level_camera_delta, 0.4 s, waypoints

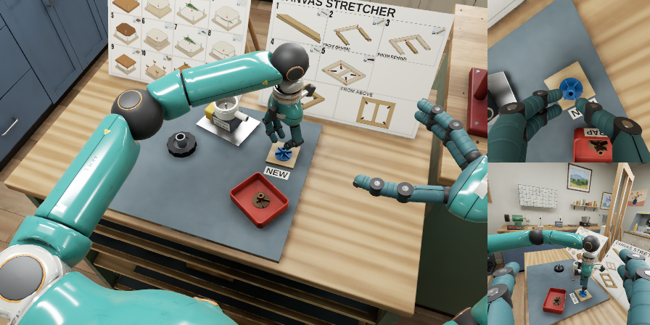R 191 438 349, -71 8 70, 69 -12 72, 126, tips 0 -75 146, 12 74 147, -12 74 147. L 59 733 614, -2 100 2, 61 3 -79, 16, tips 0 17 145, 12 -16 146, -12 -17 146. Base. Camera 808, -4 80 60, 100 5 0

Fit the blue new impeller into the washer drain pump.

R500500500500500501500 L505529497500500500501t500500500i500500500m500500501 B500500500
